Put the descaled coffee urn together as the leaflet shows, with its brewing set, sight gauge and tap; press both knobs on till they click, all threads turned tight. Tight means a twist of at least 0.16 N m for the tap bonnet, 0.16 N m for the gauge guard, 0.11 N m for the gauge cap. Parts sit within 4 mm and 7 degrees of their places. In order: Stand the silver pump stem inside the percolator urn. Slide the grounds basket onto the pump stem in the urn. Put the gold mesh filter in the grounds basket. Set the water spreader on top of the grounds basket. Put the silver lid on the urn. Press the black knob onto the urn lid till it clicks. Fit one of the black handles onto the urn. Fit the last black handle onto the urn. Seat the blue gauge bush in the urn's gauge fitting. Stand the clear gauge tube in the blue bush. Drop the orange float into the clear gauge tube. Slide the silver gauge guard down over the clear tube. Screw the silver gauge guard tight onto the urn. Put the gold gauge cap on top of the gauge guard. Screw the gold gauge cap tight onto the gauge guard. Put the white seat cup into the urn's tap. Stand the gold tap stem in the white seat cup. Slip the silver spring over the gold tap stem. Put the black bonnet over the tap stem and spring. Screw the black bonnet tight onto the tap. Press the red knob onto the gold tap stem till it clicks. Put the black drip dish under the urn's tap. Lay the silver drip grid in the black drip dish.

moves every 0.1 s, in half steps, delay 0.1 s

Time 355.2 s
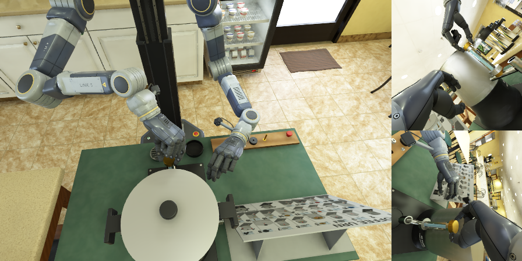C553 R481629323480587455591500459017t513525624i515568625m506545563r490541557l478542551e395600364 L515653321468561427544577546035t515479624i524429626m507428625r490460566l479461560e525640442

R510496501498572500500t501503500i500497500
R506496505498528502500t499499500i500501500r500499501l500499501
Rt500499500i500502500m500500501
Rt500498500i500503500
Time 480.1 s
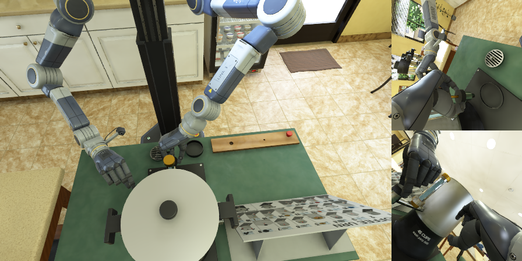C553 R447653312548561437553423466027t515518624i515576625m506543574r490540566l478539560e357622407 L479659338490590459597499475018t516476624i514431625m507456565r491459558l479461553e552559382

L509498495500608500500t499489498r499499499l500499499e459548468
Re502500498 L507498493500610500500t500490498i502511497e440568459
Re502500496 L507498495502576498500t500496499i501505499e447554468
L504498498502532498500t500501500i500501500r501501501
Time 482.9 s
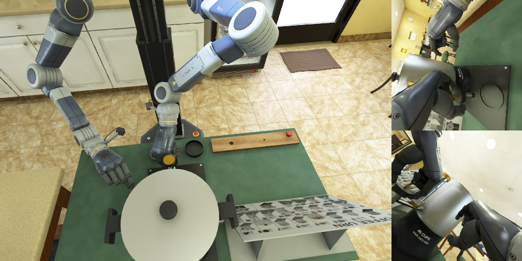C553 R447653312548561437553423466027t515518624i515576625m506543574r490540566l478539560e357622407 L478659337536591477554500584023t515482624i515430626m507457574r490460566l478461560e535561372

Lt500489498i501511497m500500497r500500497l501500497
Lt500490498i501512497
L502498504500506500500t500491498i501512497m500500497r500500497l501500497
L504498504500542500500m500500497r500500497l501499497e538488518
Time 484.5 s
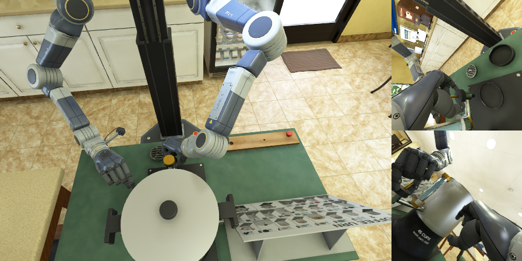C553 R447653312548561437553423466027t515518624i515576625m506543574r490540566l478539560e357622407 L479660338462591481546500411019t516477624i515431625m507455563r490458556l478459551e542570375

hold
hold
Lt500496499i501506499
Lt501500500i500500501
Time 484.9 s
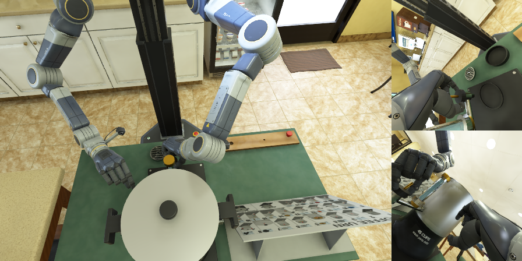C553 R447653313548561437553423466027t515518624i515576625m506543574r490540566l478539560e357622407 L479660338463591481545500411019t515477624i515431626m507455562r490458556l478458551e541570375

Lt500501500i500499500
Lt500503500i500498499
Lt500504500i500497499
Lt500503500
L500500502
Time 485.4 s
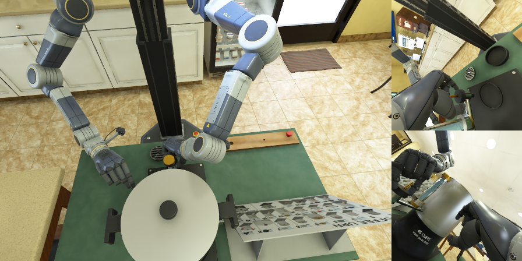C553 R447653312548561437553423466027t515518624i515576625m506543574r490540566l478539560e357622407 L480660338463591481545500411024t515480624i515427625m507455562r490458556l478458551e541570375

Li500498500m500501504r500500503l500501503
L500498504500476500500m500502507r500501504
L497498508498432500500i500499500m500502507r500503504l501502506
L497498510498402500500m499501507r500501505
L495498510500396502500r500501505l500500503
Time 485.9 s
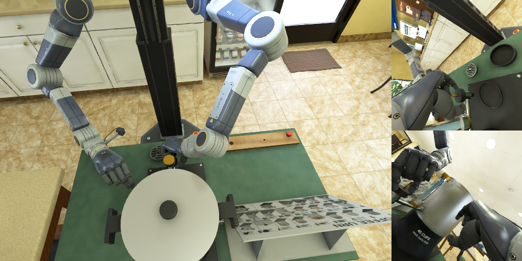C553 R447654312548561437553423466027t515518624i515576625m506543574r490540566l478539560e357622407 L479660338472591469572499431025t515481624i515425625m507457570r490460561l479460556e552566381

L493498505500398502500m500499503r500500504l500500502
L490498503498400502500m500499502l500500502
L488496501498402500500
L490498501500402500500r500500501
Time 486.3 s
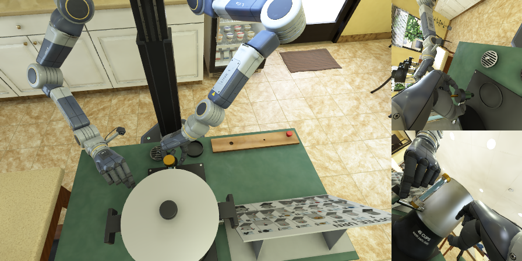C553 R448653313548561437553423466027t515518624i515576625m506543574r490540566l478539560e357622407 L479660338500591458600500500026t515481624i515425625m506456574r490460565l478461559e551556382

L492498499498398502500
L494498495498396500500e430518458
L496498498498396498500t500499500i500501500e453562467
L500502504500426496500t499500500i500510500
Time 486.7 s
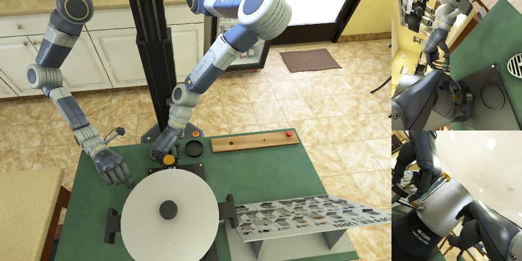C553 R447653312548561437553423466027t515518624i515576625m506543574r490540566l478539560e357622407 L478659337525591467578501562026t515481624i515425625m506456574r490460566l478461559e539554375

L501502506500468498500t500496500i500504500
Lt500491499i501507499m500500497r500499498l501500498
Lt501487498i501509497r500500497
Li501509498m500500497r500500497l501500497
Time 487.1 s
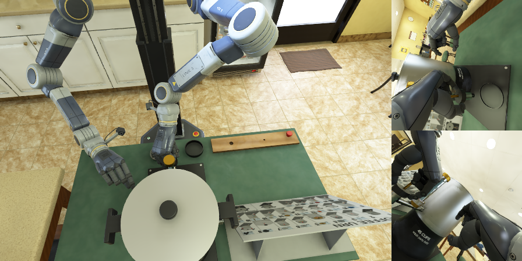C553 R447653312548561437553423466027t515518624i515576625m506543574r490540566l478539560e357622407 L479660337536590477553500585019t515477624i515430625m506456573r490460565l479460558e535562372

L500500504500502500500t501490498i501510498m500500497r500500497
L502498504500534500500m500500497r500500497l500500498e535496516
L504498504500580500500m500500497r500500497l500500498
L505498507500604500500t500489498m500500497r500500497l500500498
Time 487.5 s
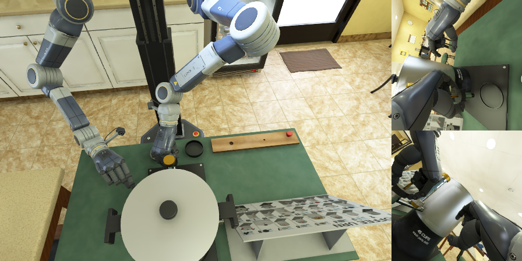C553 R447653312548561437553423466027t515518624i515576625m506543574r490540566l478539560e357622407 L478660337534590474562500579018t515476624i515431625m506456569r490460562l479460556e538561374

L507498507500608500500
L508498505500606500500m500500497r500499497l500499498
L510498503502602500500
L510500501502602500500m500500497l500499498
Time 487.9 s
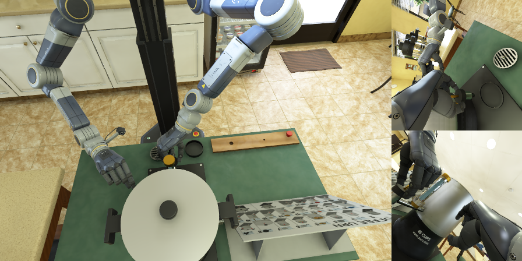C553 R448653313548561437553423466027t515518624i515576625m506543574r490540566l478539560e357622407 L479660338502590457600499502018t515476624i515431625m506456565r490459558l479460553e552557383

L508500499502604500500m500499498r499499499
L508498497502606500500
L507498495500610500500e446560460
Re502502498 L504498496500594500500t500490498i501511498r500498499l500499499e443562464
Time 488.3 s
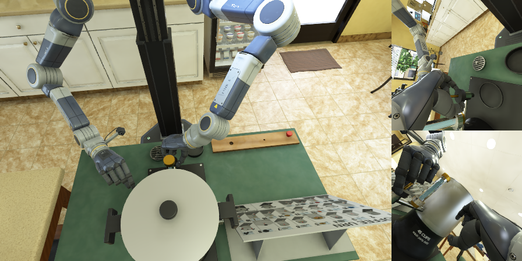C553 R447653312548561437553423466027t515518624i515576625m506543574r490540566l478539560e357622407 L479660338471591469571499430018t515475624i515430625m506455563r490458557l478459551e546566378

L504498500502548500500
L502498502502514498500
hold
hold
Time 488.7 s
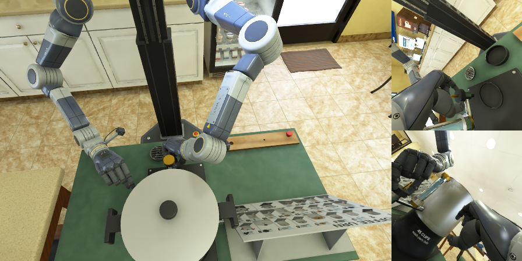C553 R447653312548561437553423466027t515518624i515576625m506543574r490540566l478539560e357623407 L480660338463591481544500410018t515476624i514430625m506455563r490457556l478458551e541570375

Lt500494499i501507499
Lt500499500i500501500
Lt500501500i500499500
L502500502t500502500i500498500
Lt500503500i500497500
Lt500504500i500497500
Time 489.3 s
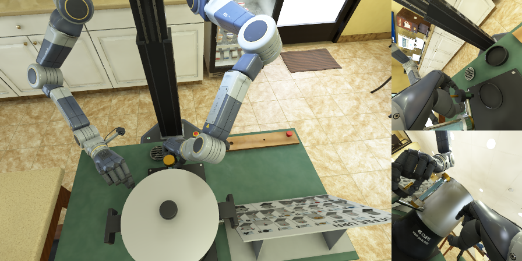C553 R447653312548561437553423466027t515518624i515576625m506543574r490540566l478539560e357623407 L480660338463591481545500411021t515477624i514428626m506455563r490457556l478458551e541570375

Lt500503500i500497500m500500501r500501501l500500501
Lm500501505r500502504l500502504
Li501500500m500500506r500501503l501503504
Lm500500506r500501506l501501503
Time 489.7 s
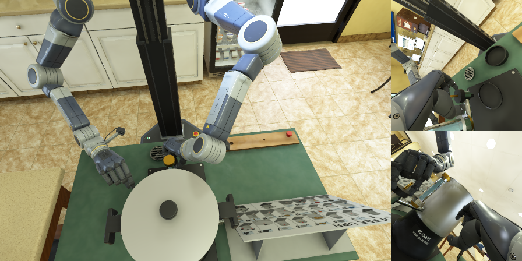C553 R447653312548561437553423466027t515518624i515576625m506543574r490540566l478539560e357623407 L480660337463591481545500411026t515481624i514425626m506456565r490458557l478459552e541570375

L498498504498482500500m500500506
L495498506498438500500m500501505l500500502
L497498510500402500500r500500502
L497498510500394502500r500500502l500500502
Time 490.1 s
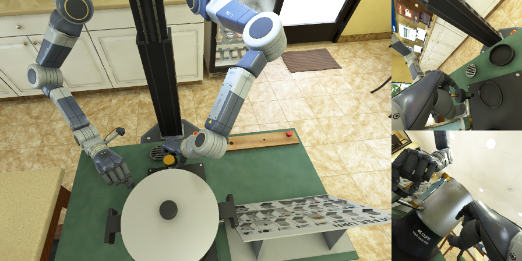C553 R447654312548561437553423466027t515518624i515576625m506543574r490540566l478539560e357623407 L479660337468591473562499422025t515481624i515425626m506456572r490459563l478460555e547568378

L493498507498398502500m500500501r500500502
L490498503498400502500l500500502
L488498501500398502500r500501501
L490498501500398500500
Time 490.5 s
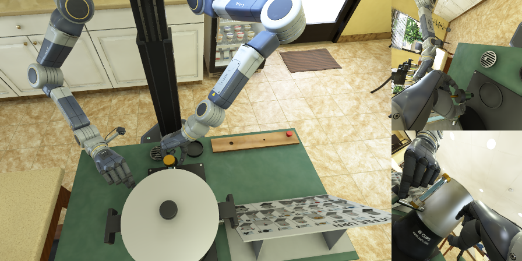C553 R448653313548561437553423466027t515518624i515576625m506543574r490540566l478539560e357623407 L479660338499591458600500498025t515481624i515425626m506457574r490459565l478460558e551556382

L492498499498396500500l501500501
L494498495498394500500e424512458
Re497494494 L496500496498392498500e436548463
L498502502500412498500i500506500
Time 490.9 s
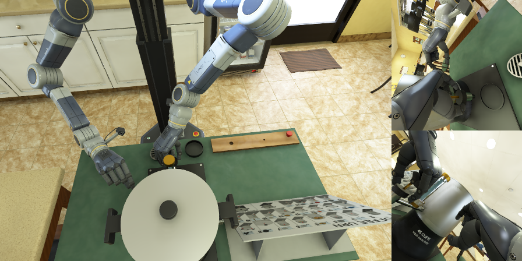C553 R447654312548561437553423466027t515518624i515576625m506543574r490540566l478539560e357622407 L478660337529591470572501570025t515481624i515425626m506457574r490460566l479460559e535557373

L499500506500454498500
Li500507500
Li500507499
Lt501495499
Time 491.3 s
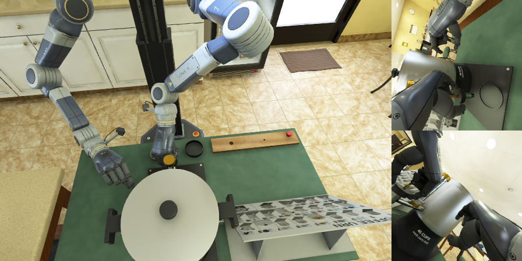C553 R447654312548561437553423466027t515518624i515576625m506543574r490540566l478539560e357622406 L478660337537591480547500588023t515481624i515430626m506457574r490460566l479460559e531561371

Lt501487498i502514496m500500498r500499498l500500498
Lt502480495i503521493m500500497r500500497
Lt501480495i503523492m500500497r500500497l501500497
L501500506500518500500t501479494i503523492m500500497r500500497
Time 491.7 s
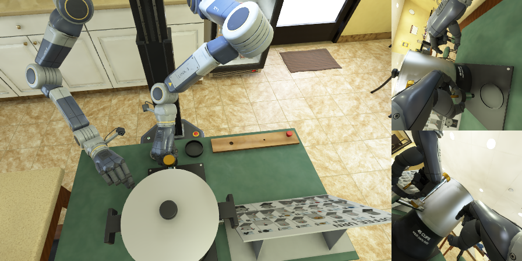C553 R447654312548561437553423466027t515518624i515576625m506543574r490540566l478539560e357622406 L478660337537590480547500588017t515476624i515432625m506457572r490460564l479460557e531561371

L503498506500554500500t501480495m500500497r500500497l501499498
L505498507500582500500m500500497r500500497l500500498
L507498507500594500500t502479495m500500497r500500497l500500498
L507498507500596500500
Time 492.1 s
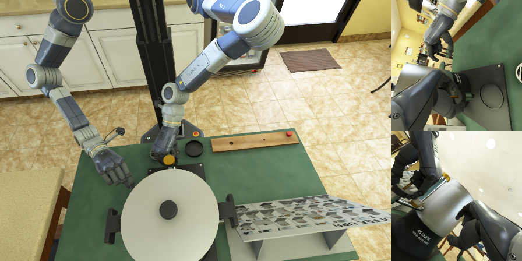C553 R447653312548561437553423466027t515518624i515576625m506543574r490540566l478539560e357622406 L478660337529590468575500566017t515477624i515433625m506456568r490460561l479460555e539558375

L507498507500594500500t500479494m500500497r500499497l500499498
L510500505502594502500
L510500505502596502500t495480494m500499497l500499498
L510500499500578500500r499499499
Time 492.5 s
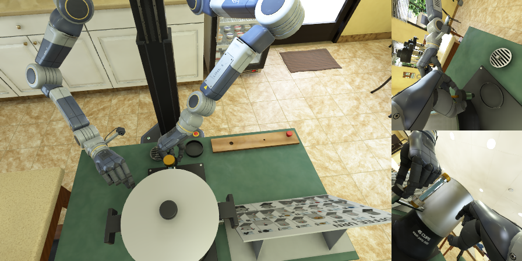C553 R447653313548561437553423466027t515518624i515576625m506543574r490540566l478539560e357622406 L479660339497591458600500493016t520475624i515433625m507456565r490459557l479459552e553558383

L507500495500540500500
L503500488
Lt493483495i504522492r500498499
hold
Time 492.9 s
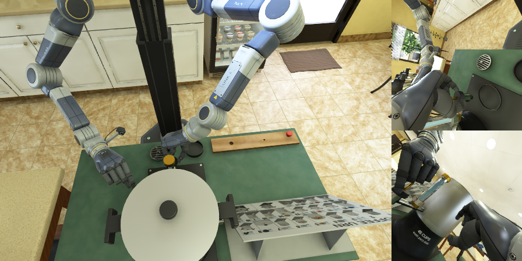C553 R448653313548561437553423466027t515518624i515576625m506543574r490540566l478539560e357622406 L479660340486591461594500466014t520473623i515434625m507455563r490458557l478459551e554560383

L501500488498510500500
L503500488498534500500t492483495l500499500
L503500488498540500500
L501498488498524500500
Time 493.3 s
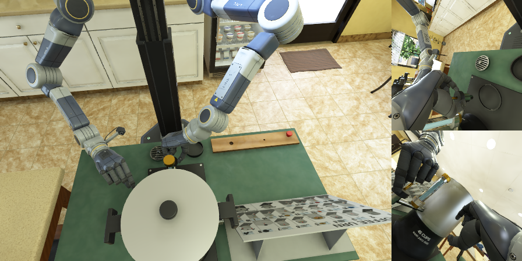C553 R448653313548561437553423466027t515518624i515576625m506543574r490540566l478539560e357622406 L480660340482591463590500456014t520473623i515434625m507455563r490457556l478458551e553561383

Lt491483495
hold
Lt490485495
Lt495492498i502513497
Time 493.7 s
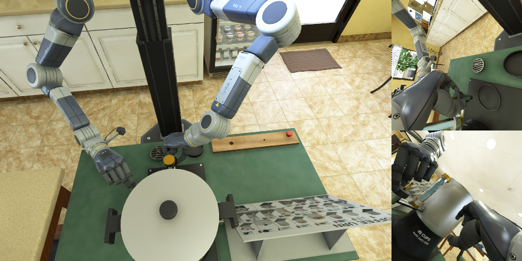C553 R448653313548561437553423466027t515518624i515576625m506543574r490540566l478539560e357622406 L480660340478591466584500446012t520472623i516434625m507455563r490457556l478458551e552562382

Lt500499500i500501500
L495498487t500501500i500499500
Lt499503500i500498499
Lt498504500i500498499
Lt497507501i500495500m500501502r500501502l500501501
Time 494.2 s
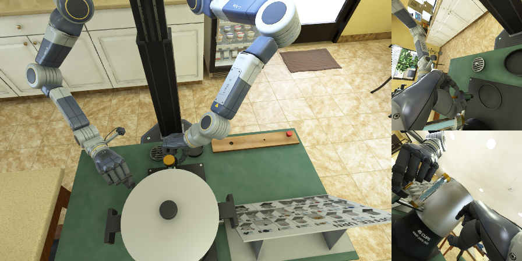C553 R447653312548561437553423466027t515518624i515576625m506543574r490540566l478539560e357622406 L480660338478591465584500446017t521475623i516429625m507455563r490457556l478458551e552562382

Lt495508501i499494501m500501506r500503503l500502503
Lt495506501i499494501r500502507l501502506
Li500498500m500500506r500500505l501501503
Lm500500506r500500503l500500502
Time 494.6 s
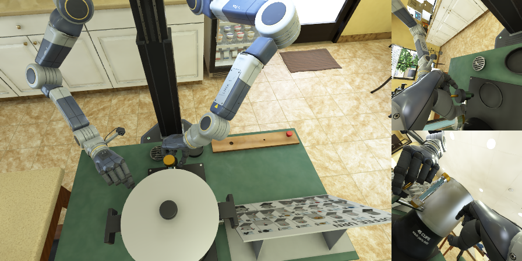C553 R447653312548561437553423466027t515518624i515576625m506543574r490540566l478539560e356622406 L480660338478591465584499446028t516483624i515423626m507457569r490459561l478460555e551562381

Lr500500502l500500502
Lr500500502
Lr500500502
Lr500500502l500500501
hold
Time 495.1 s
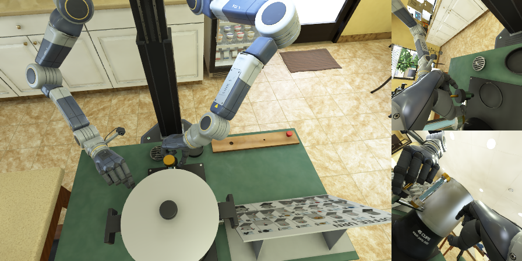C553 R447653312548561437553423466027t515518624i515576625m506543574r490540566l478539560e357622406 L480660338478591465584499446028t515483624i516424625m507457574r490459565l478460558e551562381

L500496502r500501501l501500501
L500492502
L504484502l501501501
L509476507500496500500
L521472512500494502500t500499500
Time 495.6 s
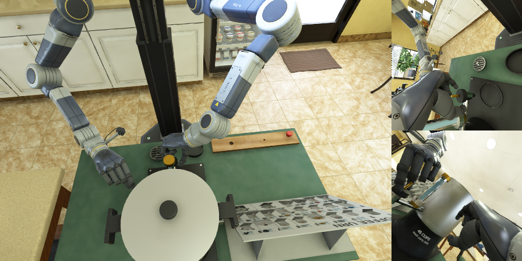C553 R447653312548561437553423466027t515518624i515576625m506543574r490540566l478539560e357622406 L480658338478591464585499447028t515483624i516424625m507457574r490460566l479461559e552561382

L534474518498490502500t500493499i500506499r500500499l500500499
L550480523498486500500t500497500i500502500r500499500l500500501
L567490529500482500500t500495500i500504500l500499500
L581500535500478500500t501488498i501511498m500500498r500500498l500500498
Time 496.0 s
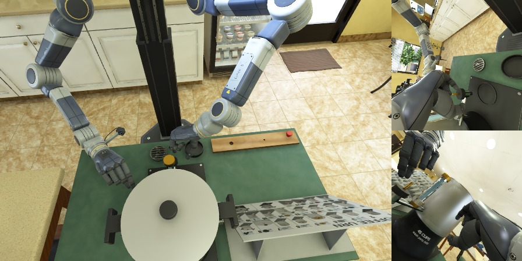C553 R447653312548561437553423466027t515518624i515576625m506543574r490540566l478539560e357622406 L489653342481590462589499455023t515479624i516427625m507457574r490460566l479461560e558556388

L588512540500476500500t500498500i500502500m499500500r500501500l500500499
L594522542500474500500t499504501i499497501m500500501l500500501
L596526542500474500500t499507501
L596524542498474500500l500500501
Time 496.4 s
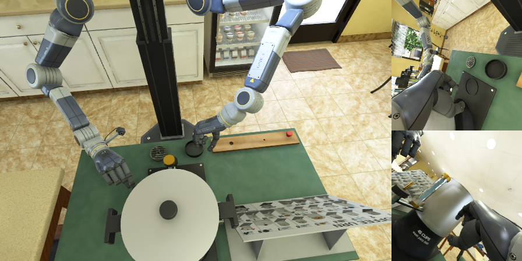C553 R448653313548561437553423466027t515518624i515576625m506543574r490540566l478539560e357622406 L509656350488590459596500473019t515477624i515429625m506457574r490460566l479461559e571555404

L596524542498472500500
L596524542500472500500
L596524542500474500500r500499500
L596524542500474500500
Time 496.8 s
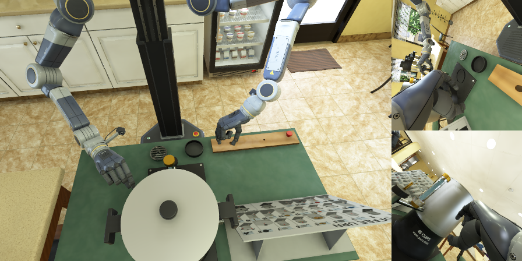C553 R448653313548561437553423466027t515518624i515576625m506543574r490540566l478539560e357622406 L531661359497590456600500493022t515479624i515428626m507457574r490460566l478461560e579559423

L594524540500472500500
L594524540500472500500
L596524542500474500500
L596524540498474500500
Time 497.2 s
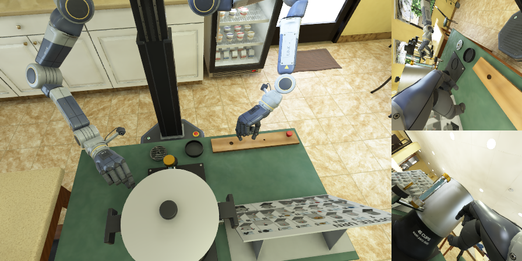C553 R448653313548561437553423466027t515518624i515576625m506543574r490540566l478539560e357622406 L553667368506590456599501514022t515479624i515428626m507457574r490460566l478461560e582563440

L594524540498472500500
L594524540500472498500
L596524540500474498500
L594522540500474500500
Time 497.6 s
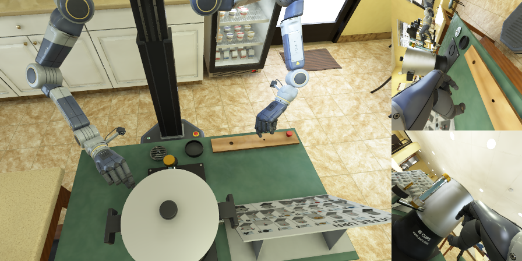C553 R448653313548561437553423466027t515518624i515576625m506543574r490540566l478539560e357622406 L577673378516589458593500536022t515479624i515428626m507457574r490460566l478461560e581570455

L592522540500474500500
L587522537498476498500
L577520534498478498500
L563518529500480498500
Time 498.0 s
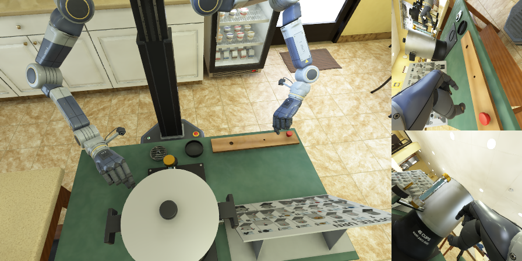C553 R448653313548561437553423466027t515518624i515576625m506543574r490540566l478539560e357622406 L597678386523589461585501552022t515479624i515428626m507457574r490460566l478461560e579577460

L550518521500484500500
L535516514500490500500
L519514508500494498500
L510510505
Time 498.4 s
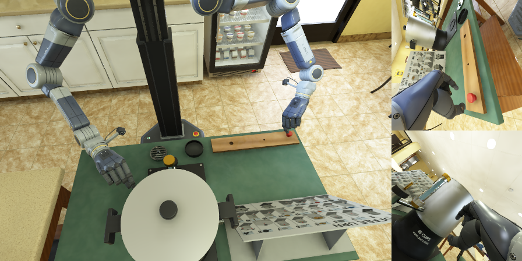C553 R448653312548561437553423466027t515518624i515576625m506543574r490540566l478539560e357622406 L605682389526589463580501560022t515479624i515428626m507457574r490460566l478461560e579581460

L504506504
L500502502
L498500502
hold
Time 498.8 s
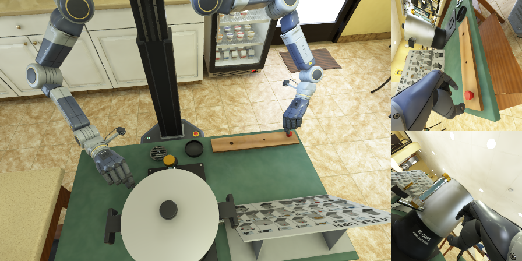C553 R448653313548561437553423466027t515518624i515576625m506543574r490540566l478539560e357622406 L606684390527589463580500560022t515479624i515428626m507457574r490460566l478461560e578582460

hold
hold
hold
hold
L496498500
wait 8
L498508504
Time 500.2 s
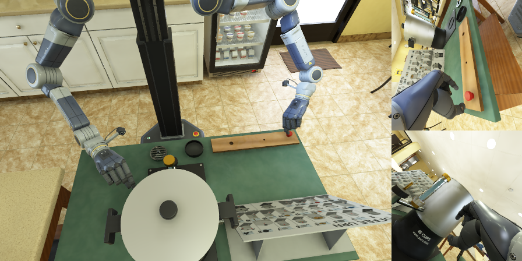C553 R448653313548561437553423466027t515518624i515576625m506543574r490540566l478539560e357622406 L606684390527589463580500560022t515479624i515428626m507457574r490460566l478461560e578582460

L498516504
L500522504
L500524504
L500522504
